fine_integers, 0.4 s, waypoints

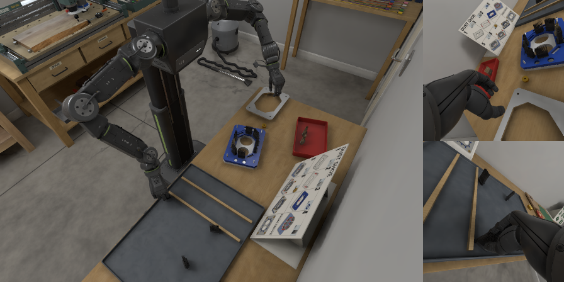R 324 -476 896, 0 0 -100, 86 -51 0, 6, tips 12 27 105, 20 46 107, 6 46 106, -8 34 56, -18 33 50. L 438 244 1001, 0 0 -100, -86 50 0, 30, tips 13 -18 105, 20 -61 105, 6 -61 105, -9 -33 56, -18 -32 50. Base. Camera 823 -736 1873, -41 48 -78, 80 59 -5
32446,-47596,89607,27265,15575,40,640,1236,2722,10543,2024,4610,10669,571,4634,10640,-797,3374,5577,-1759,3284,5020,43799,24403,100063,-15656,27229,-52,3038,1294,-1785,10455,2003,-6078,10516,556,-6089,10549,-861,-3343,5573,-1800,-3226,4961,0,0,0

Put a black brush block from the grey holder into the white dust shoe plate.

32386,-47593,90541,27269,15577,37,0,1336,3922,10143,1890,4205,10440,471,4334,10340,-795,3375,5161,-1671,3288,4721,43809,24391,100059,-15656,27229,-52,3043,1307,-1789,10456,2002,-6128,10515,557,-6126,10550,-867,-3386,5538,-1771,-3229,4963,-1,-11,0
